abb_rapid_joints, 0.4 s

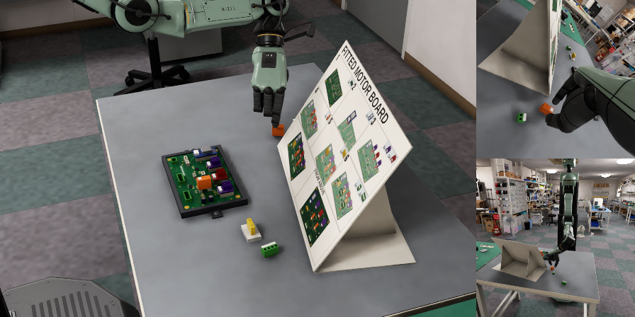R joints -4 44 41 -32 -105 120, 682 -76 55, 0 0 -100, -48 -88 0, 12, tips 20 34 148, 21 78 150, 8 52 89, -14 48 80. Torso joints 702. Base. Camera 160 -1238 819, 28 77 -57, 93 -36 -4
MoveAbsJ [-3.6,43.8,41.3,-31.8,-104.7,119.7], vmax, fine, tool0;
g_MoveTo 12.0;
Set_thumb [19.7,33.9,148.3];
Set_index [20.5,78.0,150.1];
Set_middle [7.5,52.1,88.9];
Set_ring [-13.5,48.1,79.9];
Set_torso [702.4];
Set_base [0.0,0.0,0.0];

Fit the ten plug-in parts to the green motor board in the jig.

MoveAbsJ [-2.8,45.5,34.3,-31.1,-99.4,121.4], vmax, fine, tool0;
g_MoveTo 0.0;
Set_thumb [20.8,47.5,145.4];
Set_index [23.2,63.0,146.7];
Set_middle [7.6,52.0,85.0];
Set_ring [-13.5,48.9,74.8];
